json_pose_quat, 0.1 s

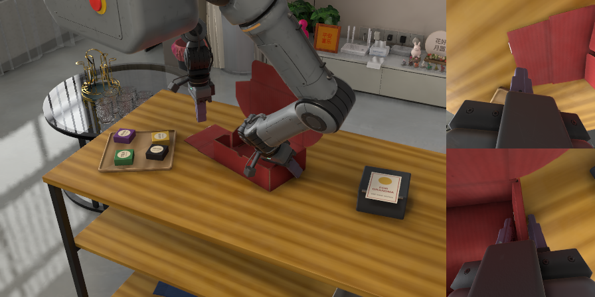R 400 -135 26, 55 -20 -81, -5 -98 21, 27. L 404 237 61, -1 0 -100, -46 -89 0, 0. Base. Camera -628 -902 933, 59 60 -54, 69 -72 -4
{"right": {"position": [0.400, -0.135, 0.026], "rotation": [0.107, 0.952, 0.007, 0.287], "gripper": 0.027}, "left": {"position": [0.404, 0.237, 0.061], "rotation": [0.001, 0.972, -0.234, -0.003], "gripper": 0.000}, "base": [0.000, 0.000, 0.000]}

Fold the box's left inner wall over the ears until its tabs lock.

{"right": {"position": [0.401, -0.136, 0.016], "rotation": [0.112, 0.946, 0.005, 0.303]}, "left": {"position": [0.409, 0.256, 0.051], "rotation": [0.001, 0.988, -0.153, -0.003]}}
